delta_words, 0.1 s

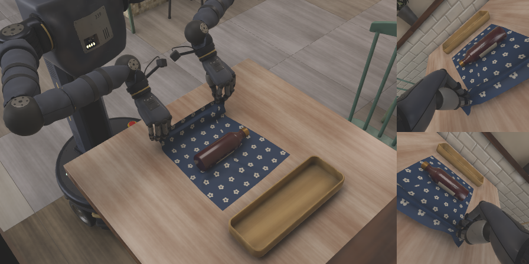R -146 916 864, 4 100 -5, 64 -6 -76, 0, tips 15 37 126, 22 50 126, 4 48 125, -13 47 122, -27 49 109. L 21 916 1004, 3 100 -4, -64 6 77, 0, tips 14 -36 127, 21 -48 125, 4 -47 125, -12 -47 122, -28 -49 110. Base. Camera 1730, -3 73 69, 100 5 0

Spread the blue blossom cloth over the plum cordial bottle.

R right 17 up 16 near 20 tipaway 0t501514496i499492497m500499500r500500500l500501500 L right 16 up 15 near 20t501482495i499506498m500502499r500499500l500500500
